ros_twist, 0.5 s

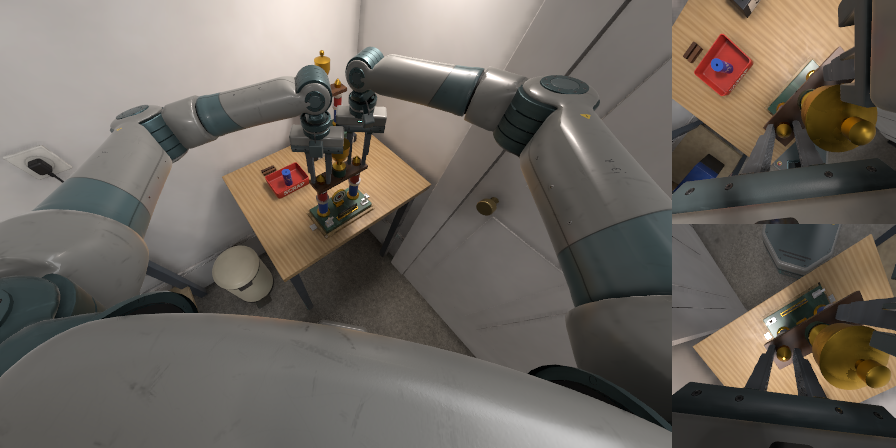R 666 41 218, -1 0 -100, -11 99 0, 34. L 570 136 218, 0 0 -100, 11 -99 0, 34. Base. Camera 124 13 730, 50 9 -86, 17 -99 0

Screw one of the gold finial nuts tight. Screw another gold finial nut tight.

right_twist: {linear: {x: -0.001, y: 0.000, z: 0.000}, angular: {x: 0.00, y: 0.00, z: -0.38}}
right_gripper: {position: 0.000}
left_twist: {linear: {x: -0.002, y: 0.001, z: 0.000}, angular: {x: 0.02, y: 0.00, z: -0.38}}
left_gripper: {position: 0.000}
cmd_vel: {linear: {x: 0.000, y: 0.000}, angular: {z: 0.000}}
